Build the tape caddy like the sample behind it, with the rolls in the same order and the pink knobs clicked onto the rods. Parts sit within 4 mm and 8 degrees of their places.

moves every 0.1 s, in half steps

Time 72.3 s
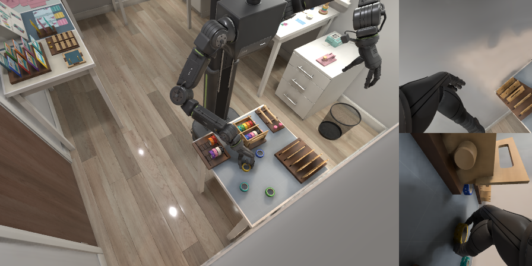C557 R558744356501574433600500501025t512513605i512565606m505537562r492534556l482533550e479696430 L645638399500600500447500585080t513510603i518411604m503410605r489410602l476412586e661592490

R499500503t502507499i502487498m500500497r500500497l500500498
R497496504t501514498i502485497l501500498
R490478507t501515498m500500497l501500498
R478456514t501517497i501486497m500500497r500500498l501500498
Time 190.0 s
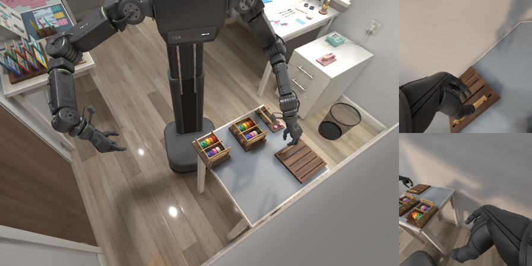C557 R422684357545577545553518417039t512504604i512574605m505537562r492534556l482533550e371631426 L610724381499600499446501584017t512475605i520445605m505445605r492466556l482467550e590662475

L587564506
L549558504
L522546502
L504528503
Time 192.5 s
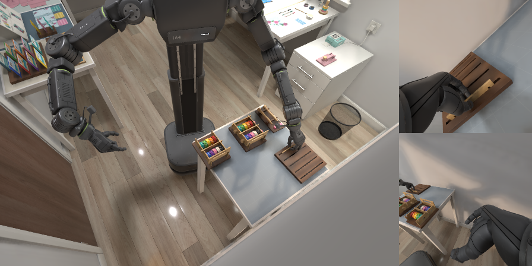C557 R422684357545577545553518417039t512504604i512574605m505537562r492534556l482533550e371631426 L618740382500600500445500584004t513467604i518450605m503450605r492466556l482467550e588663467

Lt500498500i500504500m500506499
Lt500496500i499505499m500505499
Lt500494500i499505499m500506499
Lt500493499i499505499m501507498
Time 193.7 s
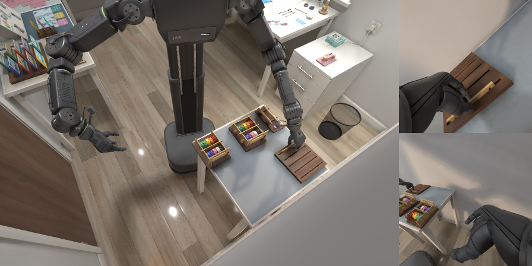C557 R422684357545577545553518417039t512504604i512574605m505537562r492534556l482533550e371631426 L618738382500600500445500584001t511471605i518458604m504458604r492466556l482467550e588663468

L458428506497500499500t501487497i499497501m499496500
L422420511494500497500t502484496i499496501m499496500
L388420514491502496500t502484494i499499500
L364428517490502494500t502485494i500505499m500503499e466522556
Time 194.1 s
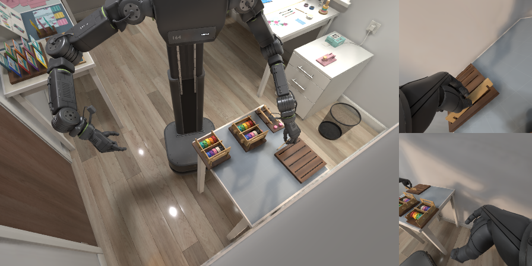C557 R422684357545577545553518417039t512504604i512574605m505537562r492534556l482533550e371631426 L605725384502600497446504584000t512463604i517450606m503451605r492466556l482467550e588663477

L349440518490502494500i501508497m501506498e453528547
L345450518491502496500
L342458517491502496500
L340464518491502496500
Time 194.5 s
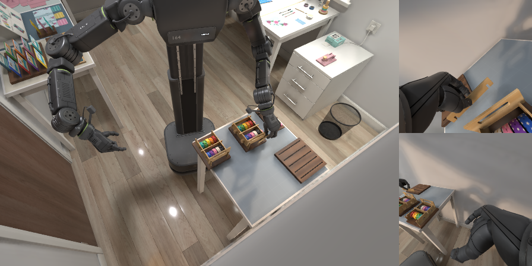C557 R422684357545577545553518417039t512504604i512574605m505537562r492534556l482533550e371631426 L579717386505599491447510584000t513463604i518451606m503451605r492466556l482467550e579669484

L338468519490502494500t498504500
L338474519490502494500t497507500m500506498
L338478517491502496500t497506500m500506498e401530509
L338484517491502496500t499501499i500504498m500506498e401526505
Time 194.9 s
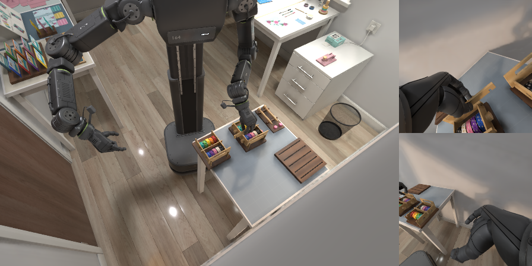C557 R422684357545577545553518417039t512504604i512574605m505537562r492534556l482533550e371631426 L552712389509599486449516584002t510471604i518457603m503457604r492466556l482467550e562675487

L338490517491502496500t501494499m501505498e400520503
L338496519491502496500t502490499i500502499m501504499e395514503
L340506518491502496500e396508500
L345516518491502496500m499498500e402504497
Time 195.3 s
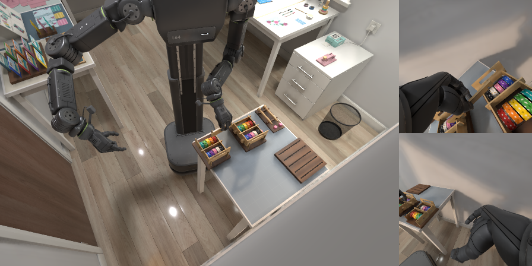C557 R422684357545577545553518417039t512504604i512574605m505537562r492534556l482533550e371631426 L524712392512597481450522584000t512470605i518456603m504457604r492466556l482467550e545678488

L365534514491502496500m499497500
L394548513i499504498m498496500
L435552509t501494498m499499499
L470544507m500502498
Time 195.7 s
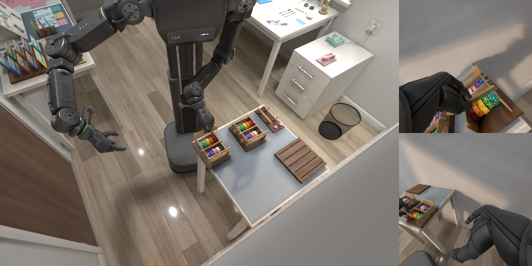C557 R421684357545577545553518417039t512504604i512574605m505537562r492534556l482533550e371631426 L507720393514597478451526583001t511468605i518456603m502453604r492466556l482467550e533678486

L491528505m502506498
hold
hold
hold
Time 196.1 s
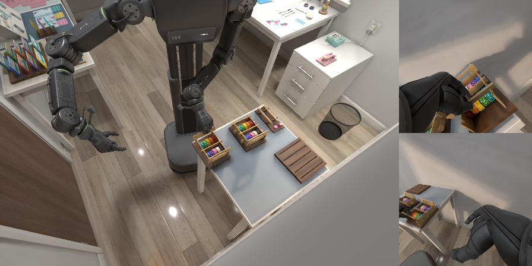C557 R422684357545577545553518417039t512504604i512574605m505537562r492534556l482533550e371631426 L507723393513597478451526583000t511469605i518457603m504455604r492466556l482467550e532678486

hold
hold
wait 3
L504502500506498508500
L509506500513494516500
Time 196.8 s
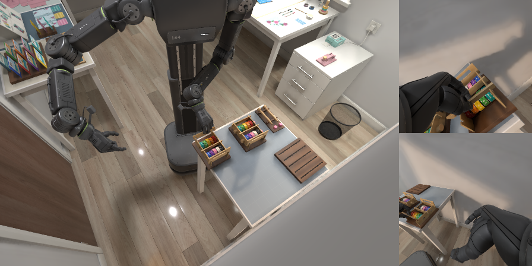C557 R422684357545577545553518417039t512504604i512574605m505537562r492534556l482533550e371631426 L507723393511597480450523583000t511469605i518457603m504456604r492466556l482467550e532678486

L511510499517492520500
L511510499517492520500e507502483
Le511504483
L504502500506498508500
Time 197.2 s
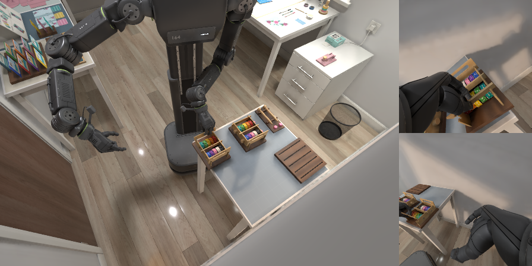C557 R422684357545577545553518417039t512504604i512574605m505537562r492534556l482533550e371631426 L508725393502599488445511583000t511469605i518457603m504456604r492466556l482467550e533678484

hold
hold
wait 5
L502500504
L502502504
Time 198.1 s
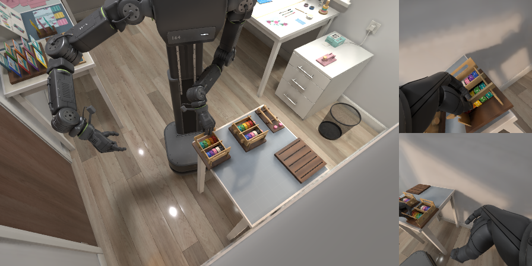C557 R422684357545577545553518417039t512504604i512574605m505537562r492534556l482533550e371631426 L508725393501599489445510583000t511469605i518457603m504456604r492466556l482467550e533678483

hold
L501502502
L501502502
L501502502
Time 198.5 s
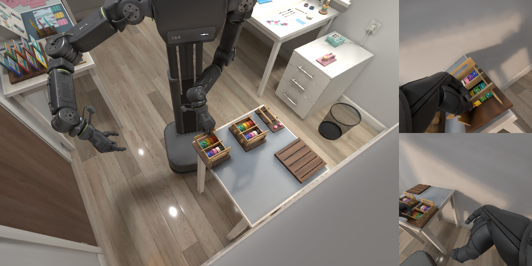C557 R422684357545577545553518417039t512504604i512574605m505537562r492534556l482533550e371631426 L508725393501599489445510583000t511469605i518457603m504456604r492466556l482467550e533678483

L501502502
L503502501
L503504501
hold
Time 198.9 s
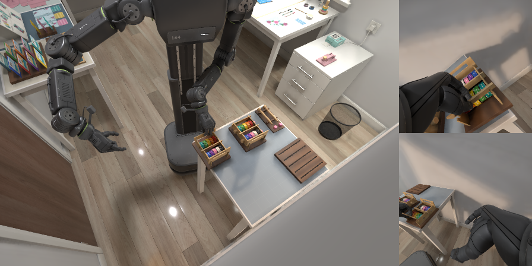C557 R422684357545577545553518417039t512504604i512574605m505537562r492534556l482533550e371631426 L508726393501599489445510583000t511469605i518457603m504456604r492466556l482467550e533678483

L502502504
L502502504
hold
L501504502
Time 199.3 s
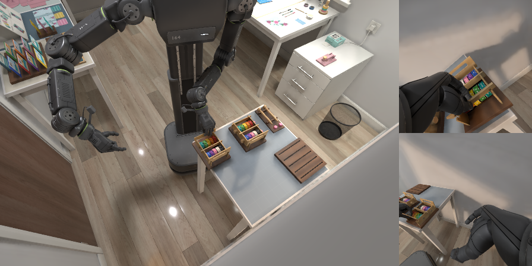C557 R422684357545577545553518417039t512504604i512574605m505537562r492534556l482533550e371631426 L508726393501599489445510583000t511469605i518457603m504456604r492466556l482467550e534678483

hold
L501504502
hold
hold
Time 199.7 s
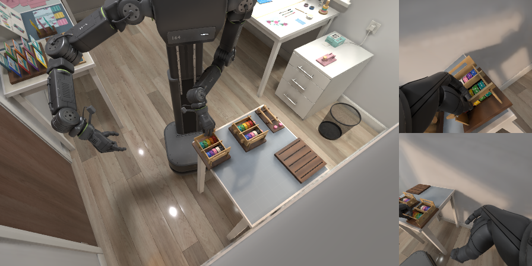C557 R422684357545577545553518417039t512504604i512574605m505537562r492534556l482533550e371631426 L508727393501599489445510583000t511469605i518457603m504456604r492466556l482467550e534678483

hold
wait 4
L501502502498498492500
L498504501495498487500
L498506501495500487500
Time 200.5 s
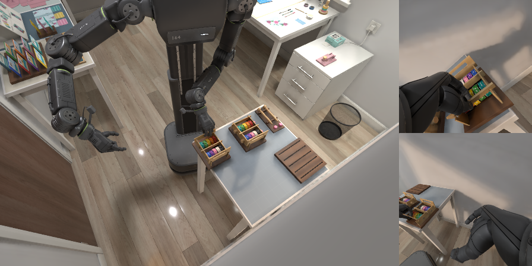C557 R422684357545577545553518417039t512504604i512574605m505537562r492534556l482533550e371631426 L508728393506599488445513582000t511469605i518457603m504456604r492466556l482467550e533678483

L499506503
hold
L501504502
L501502502
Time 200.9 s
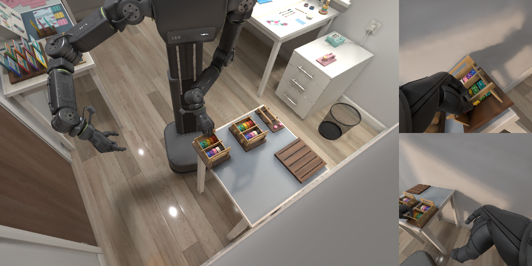C557 R422684357545577545553518417039t512504604i512574605m505537562r492534556l482533550e371631426 L508729393508599487445515582000t511469605i518457603m504456604r492466556l482467550e532678482

L501502502
L498500505
L497500508501500502500
L500502504514498509500e505502488
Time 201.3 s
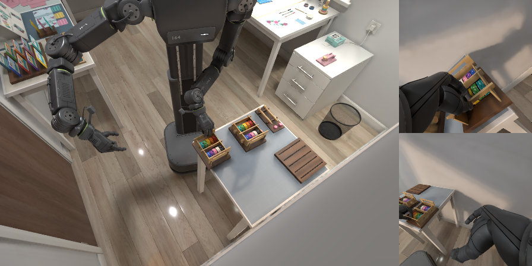C557 R422684357545577545553518417039t512504604i512574605m505537562r492534556l482533550e371631426 L507729394508599488445514582000t511469605i518457603m504456604r492466556l482467550e532678483

L504502500526498516500
L506504495535500520500m499501500e511504460
L505504493535502520500e508504460
L504502495524502515500m499502500e507502469
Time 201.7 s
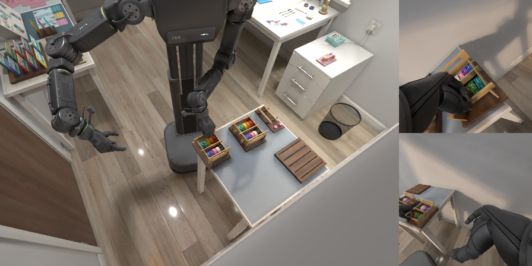C557 R422684357545577545553518417039t512504604i512574605m505537562r492534556l482533550e371631426 L508730393497600506445493583001t511469605i518457603m503455604r492466556l482467550e534679477

L504500498514500509500m500503499
Lm500504498
L501498502501500502500m501505497
hold
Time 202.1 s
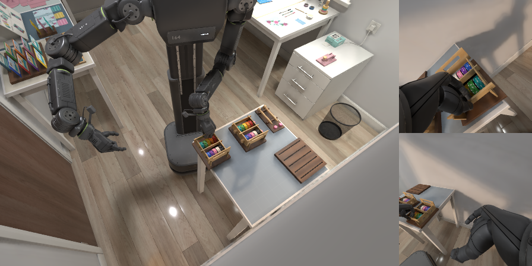C557 R422684357545577545553518417039t512504604i512574605m505537562r492534556l482533550e371631426 L508730393495599510445489583000t511469605i518457603m503456604r492466556l482467550e534679475

hold
hold
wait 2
L503502501505500502500e504502487
L502506499511500503500e509502477
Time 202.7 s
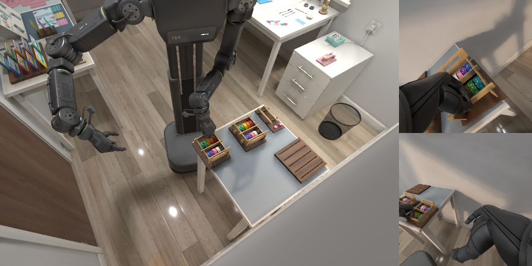C557 R422684357545577545553518417039t512504604i512574605m505537562r492534556l482533550e371631426 L508730393494599510445488583000t511469605i518457603m503456604r492466556l482467550e534679475

L502508499511500503500
L502510499
hold
hold
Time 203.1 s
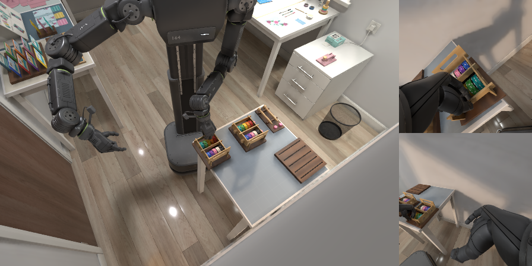C557 R422684357545577545553518417039t512504604i512574605m505537562r492534556l482533550e371631426 L508731393493599515445483582000t511470605i518457603m503456604r492466556l482467550e535679472

hold
hold
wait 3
Lt501496499i500502499m500499500
Lt500499500i500500501m500501500
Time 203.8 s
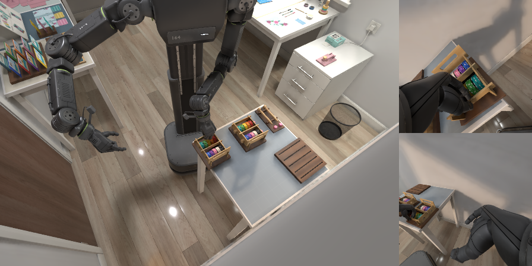C557 R422684357545577545553518417039t512504604i512574605m505537562r492534556l482533550e371631426 L508732393493599515445483582001t511470605i518457603m503456604r492466556l482467550e535679472

Lt500501500i500499500m500499500
Lt500502500i500498500m500499500
Lt500502500i500498500m500498500
Lt500503500i500497500m500497500
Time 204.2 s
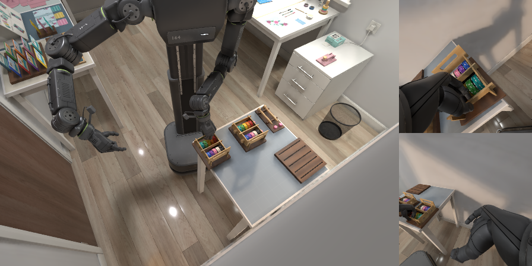C557 R422684357545577545553518417039t512504604i512574605m505537562r492534556l482533550e371631426 L508732393493599515445483582005t511472605i518455603m503454604r492466556l482467550e535679472

Lt501504499i500496500m500496500
Li501497501m501495501
Lt501501500
Lm500495501
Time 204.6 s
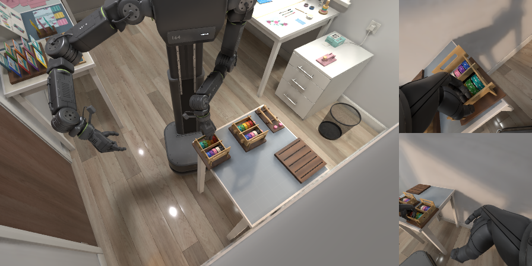C557 R422684357545577545553518417039t512504604i512574605m505537562r492534556l482533550e371631426 L508731393493599515445484582011t512475605i519451604m504452604r492466556l482467550e535679472

Lm500495501
L501500502
L504490503500502500500m500495502
L505472504e482498516
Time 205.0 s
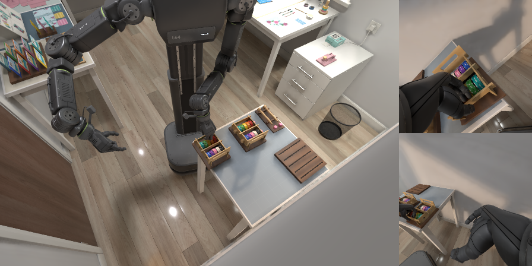C557 R422684357545577545553518417039t512504604i512574605m505537562r492534556l482533550e371631426 L508731393493599515446484582013t512475605i519451604m504448605r492466556l482467550e535679473

L524458517498514496500e494498537
L553452537495532494500i500499500m501500500
L583454560491552491500i501498501m501501500
L606456573490562489500i501497501e629482595
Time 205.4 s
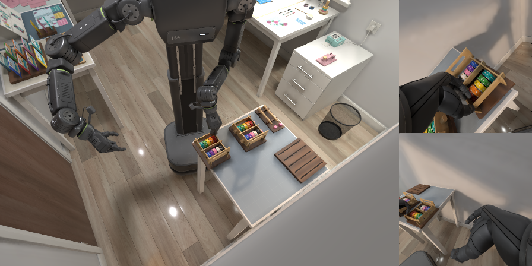C557 R421684357545577545553518417039t512504604i512574605m505537562r492534556l482533550e371631426 L517723399499599513462488592014t512475605i519450605m505447605r492466556l482467550e540679481

L617460581489566488500t500499500e640464603
L623462584489568488500e657442601
L622464585488566486500i500499500e675416589
L618466583491566487500e687388572
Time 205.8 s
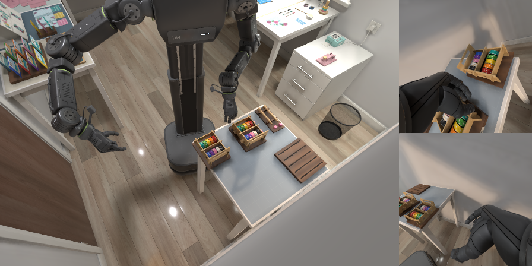C557 R422684357545577545553518417039t512504604i512574605m505537562r492534556l482533550e371631426 L538717412510599504499496600014t512474605i520448605m505447605r492466556l482467550e566671498

L603472572492556489500e666380551
L584478557494542492500e628390532
L556486538495526496500e582422518
L529492521499514498500e540456508
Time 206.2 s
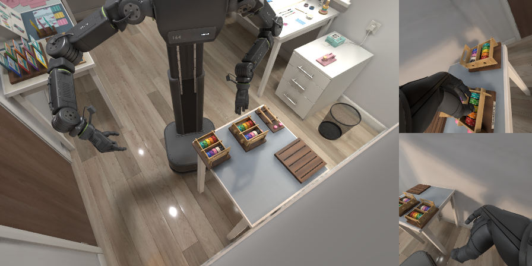C557 R422684357545577545553518417039t512504604i512574605m505537562r492534556l482533550e371631426 L551713421515599497522499597014t512474605i520448605m505447605r492466556l482467550e589653505

Le514484502
hold
hold
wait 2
Lt500504500i500494501m500503498
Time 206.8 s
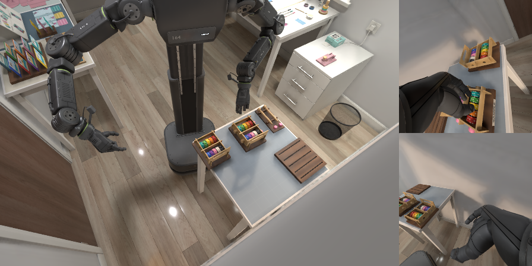C557 R422684357545577545553518417039t512504604i512574605m505537562r492534556l482533550e371631426 L552713421515599498524499597014t512474605i520448605m505447605r492466556l482467550e591650506

Lt500515502i499483503m499512488
Lt500527501i496472501m499517472
Lt500530498i496472497m500510466
Lt501522496i495482496m501503473
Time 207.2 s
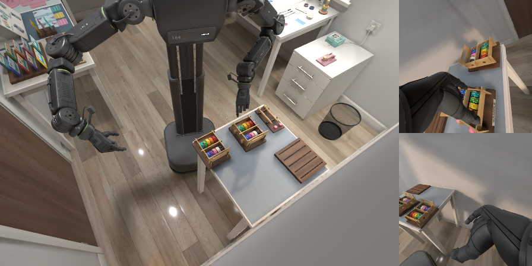C557 R422684357545577545553518417039t512504604i512574605m505537562r492534556l482533550e371631426 L552713421515599498524499597045t512499606i517419607m504464577r492466556l482467550e591651506

Li496492497
Lm501500494
hold
Lm500500499
hold
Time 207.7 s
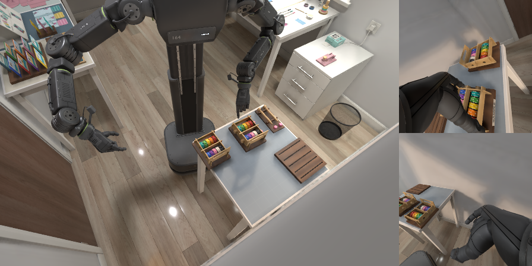C557 R422684357545577545553518417039t512504604i512574605m505537562r492534556l482533550e371631426 L552713421515599498524499597059t513511603i513414605m505463562r492466556l482467550e591651506

Le487506509
Le455522530
Le421536548
L499498503e395542555
